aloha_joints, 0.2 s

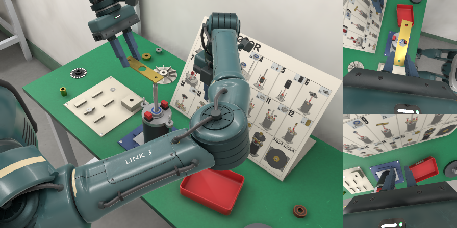R joints 104 29 -101 73 -77 90 -138, 556 -170 981, -1 0 -100, 2 -100 0, 26. L joints 115 33 -99 100 -56 63 -25, 441 13 1068, 1 -51 -86, -100 -4 1, 27. Torso joints 348. Base. Camera 39 -546 1587, 48 49 -73, 72 -70 0
[2.007, 0.583, -1.734, 1.750, -0.976, 1.103, -0.435, 0.25, 1.811, 0.497, -1.763, 1.266, -1.343, 1.571, -2.412, 0.23, 0.348, 0.000, 0.000, 0.000]

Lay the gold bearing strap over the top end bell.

[2.013, 0.467, -1.743, 1.696, -0.977, 1.054, -0.386, 0.01, 1.813, 0.497, -1.762, 1.266, -1.342, 1.573, -2.411, 0.23, 0.347, 0.000, 0.000, 0.000]
